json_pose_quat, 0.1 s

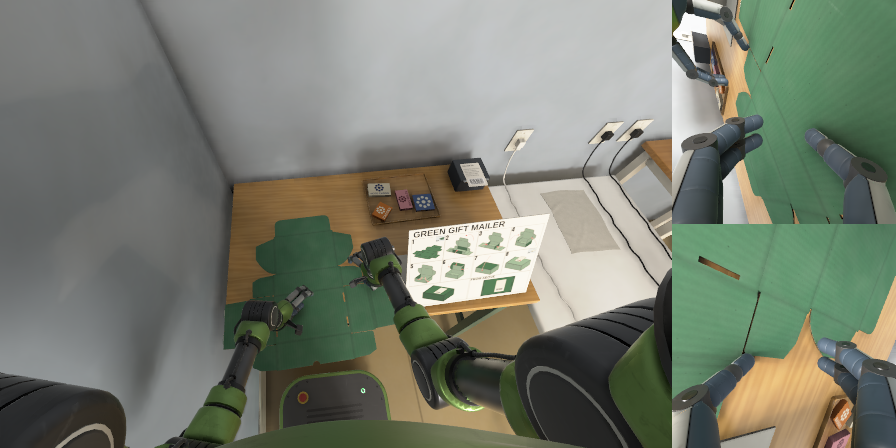R 489 -128 37, 44 24 -87, 76 42 50, 69, tips 0 -41 145, 12 44 147, -12 45 147. L 407 67 41, 54 -57 -62, -43 45 -79, 46, tips 0 32 146, 12 -31 147, -12 -31 147. Base. Camera 98 -6 1023, 51 -5 -86, -10 -99 0
{"right": {"position": [0.489, -0.128, 0.037], "rotation": [0.131, 0.491, 0.832, 0.224], "gripper": 0.069, "thumb": [0.000, -0.041, 0.145], "index": [0.012, 0.044, 0.147], "middle": [-0.012, 0.045, 0.147]}, "left": {"position": [0.407, 0.067, 0.041], "rotation": [0.162, -0.335, 0.835, -0.405], "gripper": 0.046, "thumb": [0.000, 0.032, 0.146], "index": [0.012, -0.031, 0.147], "middle": [-0.012, -0.031, 0.147]}, "base": [0.000, 0.000, 0.000]}

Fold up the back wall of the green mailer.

{"right": {"position": [0.480, -0.130, 0.033], "rotation": [0.133, 0.506, 0.822, 0.225], "gripper": 0.079, "thumb": [0.000, -0.052, 0.145], "index": [0.012, 0.045, 0.147], "middle": [-0.012, 0.044, 0.147]}, "left": {"position": [0.408, 0.066, 0.040], "rotation": [0.162, -0.334, 0.835, -0.407], "gripper": 0.052, "thumb": [0.000, 0.038, 0.146]}}
